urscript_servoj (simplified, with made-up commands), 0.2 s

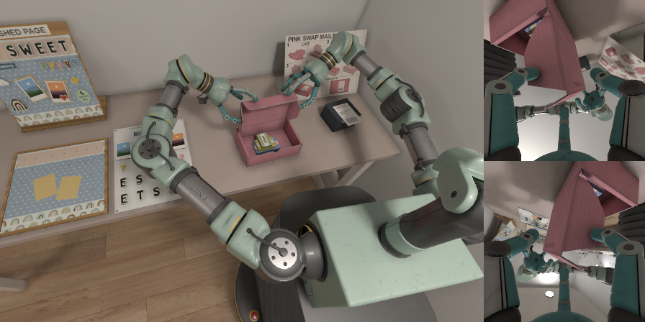R joints 93 14 -81 42 -80 110 -11, 594 3 202, -30 73 -61, -95 -22 20, 90, tips 0 -53 147, 47 27 147, -46 26 147. L joints 94 47 -84 71 -70 95 6, 566 188 202, -6 -79 -61, 97 8 -21, 90, tips 0 53 147, 47 -27 147, -45 -26 147. Torso joints 263. Base. Camera -29 343 822, 51 -15 -85, -18 -98 7
right: servoj([1.6198, 0.2369, -1.4059, 0.7270, -1.3888, 1.9267, -0.1848])
right: rq_move(93)
right: set_thumb([0.000, -0.053, 0.147])
right: set_index([0.047, 0.027, 0.147])
right: set_middle([-0.046, 0.026, 0.147])
left: servoj([1.6324, 0.8123, -1.4698, 1.2414, -1.2210, 1.6620, 0.0980])
left: rq_move(93)
left: set_thumb([0.000, 0.053, 0.147])
left: set_index([0.047, -0.027, 0.147])
left: set_middle([-0.045, -0.026, 0.147])
set_torso([0.263])
set_base([0.000, 0.000, 0.0000])

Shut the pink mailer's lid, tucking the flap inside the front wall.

right: servoj([1.6335, 0.1804, -1.4322, 0.6679, -1.4005, 1.9690, -0.2165])
right: set_index([0.045, 0.027, 0.147])
left: servoj([1.6417, 0.7681, -1.4828, 1.2217, -1.2331, 1.6785, 0.1062])
left: set_index([0.046, -0.027, 0.147])
left: set_middle([-0.046, -0.027, 0.147])
set_base([0.000, 0.000, 0.0001])
